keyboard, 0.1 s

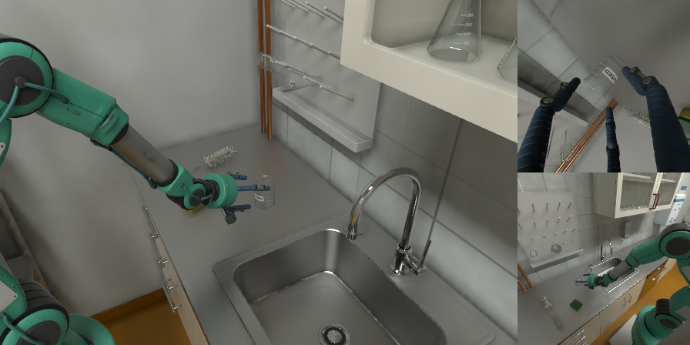R -44 753 1026, 56 50 66, -32 87 -38, 94. Camera 844, -2 55 83, 100 3 0

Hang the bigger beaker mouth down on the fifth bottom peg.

> d5 f5 w5
